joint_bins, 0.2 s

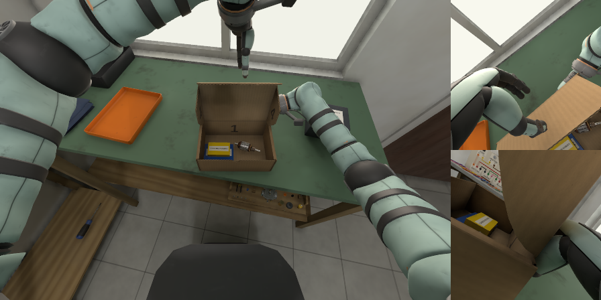R joints 58 30 -23 62 134 -92 -35, 576 -80 806, -20 50 -84, 17 86 48, 13, tips 13 27 104, 18 52 106, 3 52 105. L joints 108 29 -58 78 112 -116 109, 564 -47 1030, -24 -10 -97, -97 3 24, 50, tips 13 -8 104, 18 -70 105, 3 -71 105. Torso joints 164. Base. Head 0 45. Camera 192 -1 1262, 52 0 -85, 0 -100 0

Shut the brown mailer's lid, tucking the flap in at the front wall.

128 128 128 128 128 128 128 40 128 128 128 128 128 128 128 128 128 128 128 128 129 128 128 129 158 128 128 128 128 128 128 128 128 128 128 128 128 128 128 128
